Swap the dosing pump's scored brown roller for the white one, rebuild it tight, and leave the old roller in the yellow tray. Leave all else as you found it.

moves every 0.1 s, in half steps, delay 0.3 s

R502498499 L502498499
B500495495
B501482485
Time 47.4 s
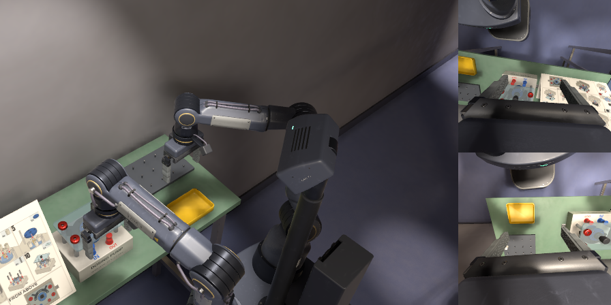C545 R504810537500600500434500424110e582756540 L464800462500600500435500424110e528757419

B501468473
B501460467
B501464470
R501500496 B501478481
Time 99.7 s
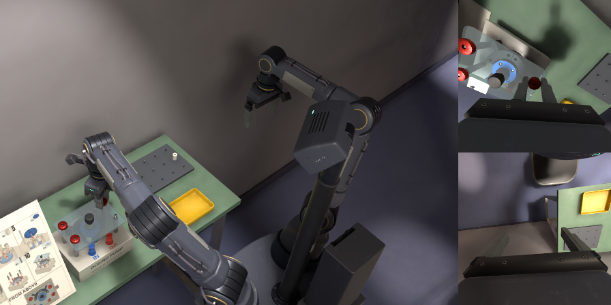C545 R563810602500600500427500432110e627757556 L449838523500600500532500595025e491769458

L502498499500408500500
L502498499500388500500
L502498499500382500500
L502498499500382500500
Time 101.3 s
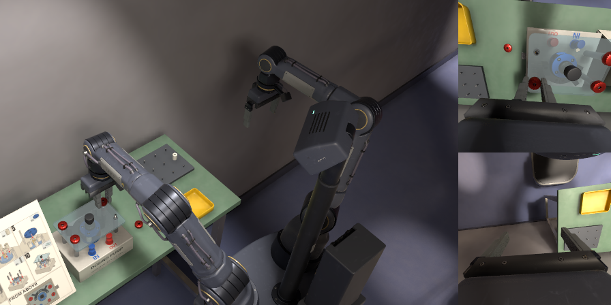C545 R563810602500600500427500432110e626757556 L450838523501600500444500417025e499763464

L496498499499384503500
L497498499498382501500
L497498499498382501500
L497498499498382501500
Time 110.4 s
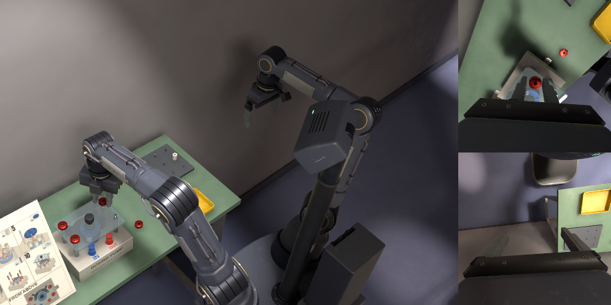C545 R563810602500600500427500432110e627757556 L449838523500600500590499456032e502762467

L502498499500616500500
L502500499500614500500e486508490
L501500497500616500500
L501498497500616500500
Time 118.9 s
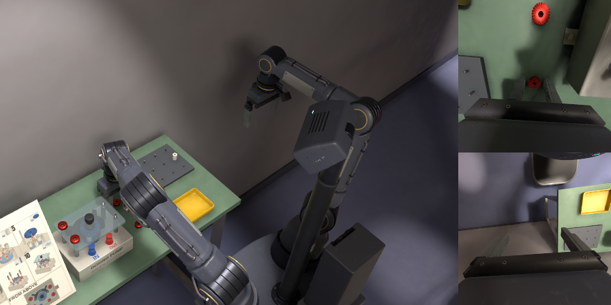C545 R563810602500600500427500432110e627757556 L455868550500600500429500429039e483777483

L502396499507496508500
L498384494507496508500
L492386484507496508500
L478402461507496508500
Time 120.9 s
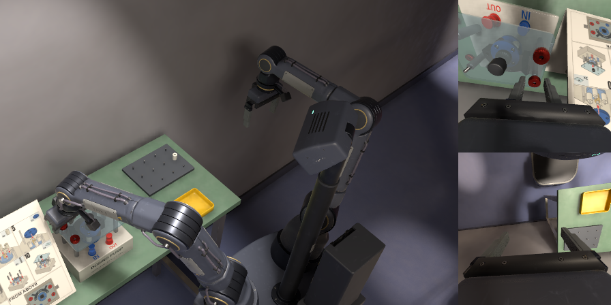C545 R563810602500600500427500432110e626757556 L425838499476595520437500423039e505762450

hold
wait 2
L501498497500456500500
L501500497499414498500e507492525
L501500497499400498500
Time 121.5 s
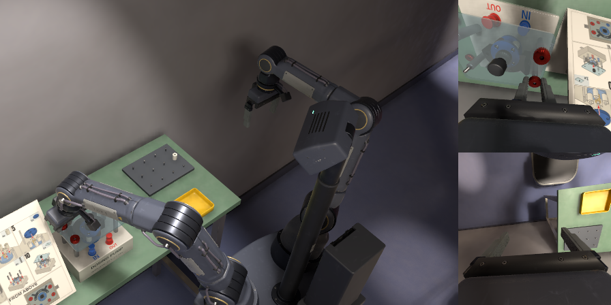C545 R563810602500600500427500432110e627757556 L425838499476595520437500423024e505762450

L501500497500400500500
L501500497500396500500
L502500499500390500500
L502500499500386500500
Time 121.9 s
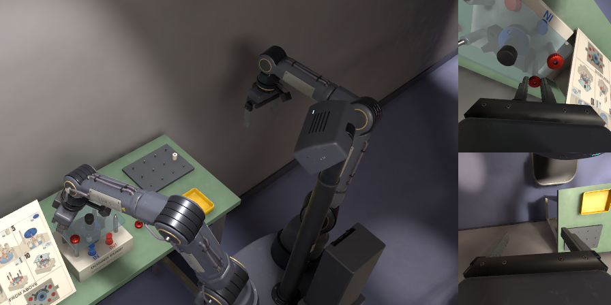C545 R563810602500600500427500432110e626757556 L425838499470595502492500400024e505761456

L502500499500384500500
L502500499500384500500
L500500500500384500500
L500500500500382500500
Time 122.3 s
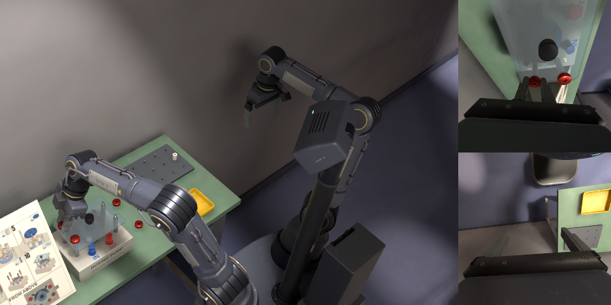C545 R563810602500600500427500432110e627757556 L425838499478595479568500427024e499764467

L500500500500384500500
L500500500500406500500
L498500501500452500500
hold
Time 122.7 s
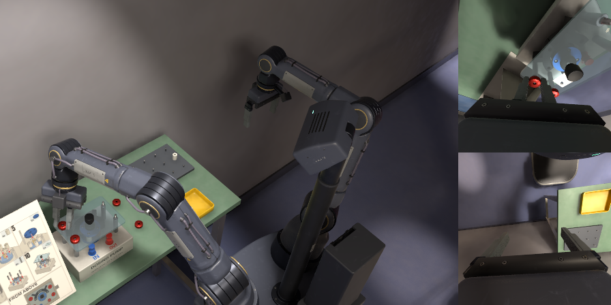C545 R563810602500600500427500432110e627757556 L426838499502595469600500506024e491770479

hold
hold
L498500501502500499510
L498500501502500499508
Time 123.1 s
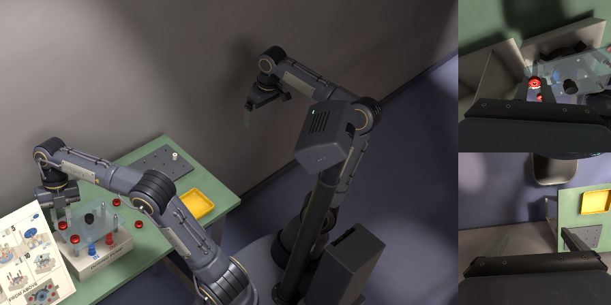C545 R563810602500600500427500432110e627757556 L426838499512595470593500538024e488772481

hold
L502500499502502499500
L504498499502524499500
L502498499503568501500
L502498499501604502500
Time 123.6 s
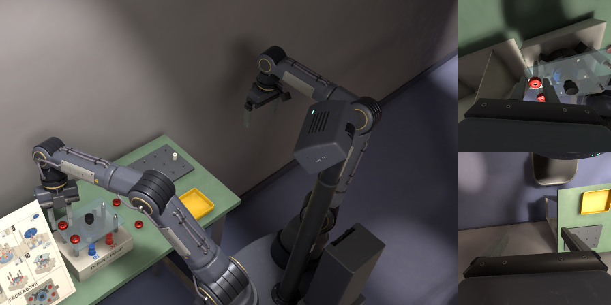C545 R563810602500600500427500432110e627757556 L425838499512595471593500538034e488773481

L504498499500612500500
L502498499500614500500
L500498500500616500500
L502498499500614500500
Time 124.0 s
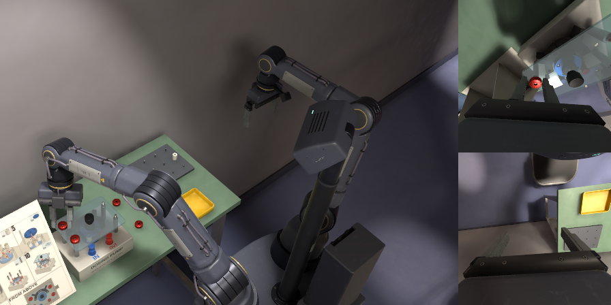C545 R563810602500600500427500432110e627757556 L425838499495595469598500482032e495766474

L502498499500616500500
L502498499502610499500
L502498499502606499500
L502498499500604500500
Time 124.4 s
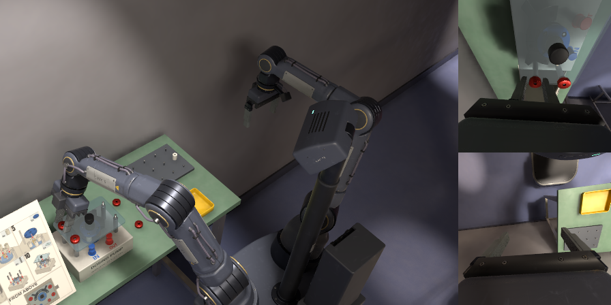C545 R563810602500600500427500432110e627757556 L425838499473595484549500413032e503761461

L502498499500600500500
L502498499501596502468
L501498497501568502500
L502498499500530500500
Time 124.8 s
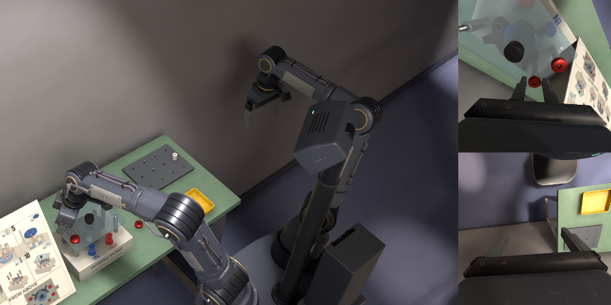C545 R563810602500600500427500432110e626757556 L425838499471595508472500404032e506761453

hold
hold
hold
L499500498500498500500
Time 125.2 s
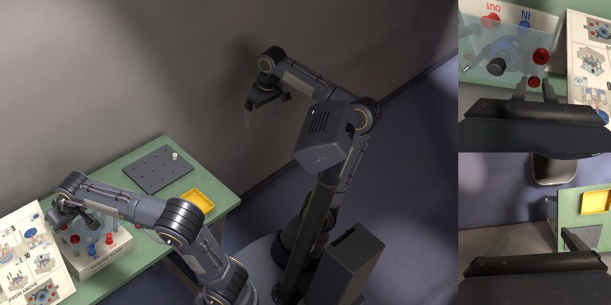C545 R563810602500600500427500432110e626757556 L425838499476595520436500423025e506761452

L499500498500468500500
L499500498500428500500
L499500498500406500500e503496527
L501500497500396500500
L501500497500394500500
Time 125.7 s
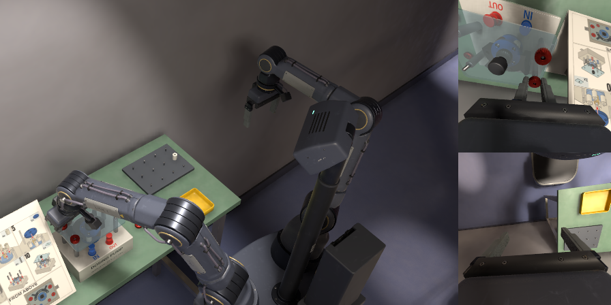C545 R563810602500600500427500432110e626757556 L425838499474595515450500413025e507761453

L501500497500388500500
L501500497500386500500
L499500498500382500500
L500500500500384500500
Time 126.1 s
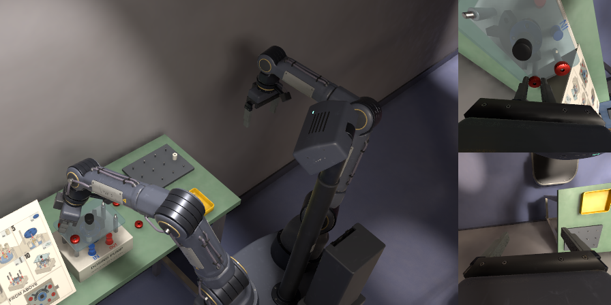C545 R563810602500600500427500432110e626757556 L425838499470595492526500403025e504761462

L500500500498386501500
L500500500498384501500
L500500500500384500500
L500500500500400500500
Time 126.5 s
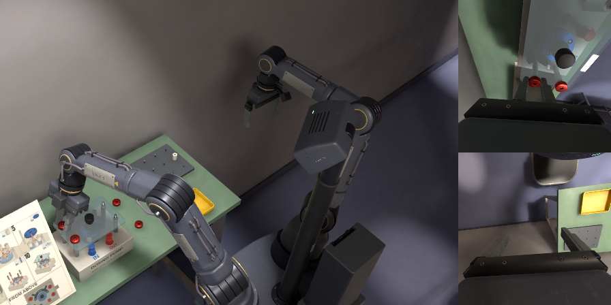C545 R563810602500600500427500432110e627757556 L425838499488595472591500459025e497766476

L498500501500442500500
hold
L498500501501498502500
hold
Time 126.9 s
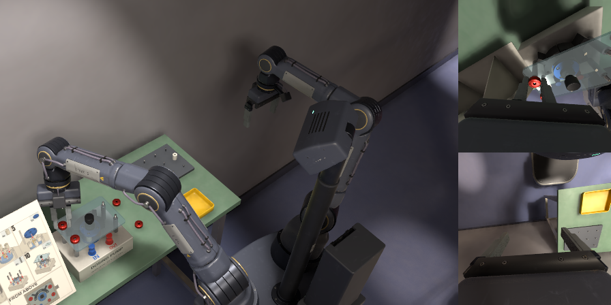C545 R563810602500600500427500432110e627757556 L426838499511595471594499535025e490772484

hold
L498500501501500502510
L498500501501500502508
hold
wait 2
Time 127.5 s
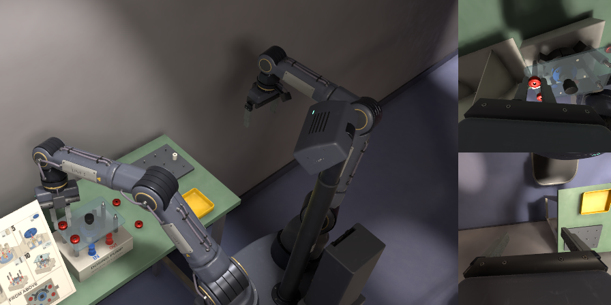C545 R563810602500600500427500432110e627757556 L426838499512595471593499538025e490772484

hold
L504498499500516500500
L502498499500558500500
L502498499500598500500
